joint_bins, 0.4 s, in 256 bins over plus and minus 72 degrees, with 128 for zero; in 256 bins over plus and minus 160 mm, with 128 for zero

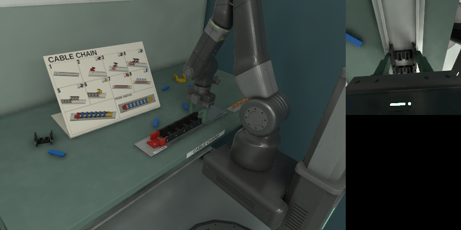R joints -5 32 123 0 24 90, 357 -37 27, 0 0 -100, -100 -10 0, 56. Torso joints 478. Base. Camera -262 686 593, 63 -59 -52, -65 -76 8

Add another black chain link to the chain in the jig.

128 128 128 129 128 127 165 128 128 128 128
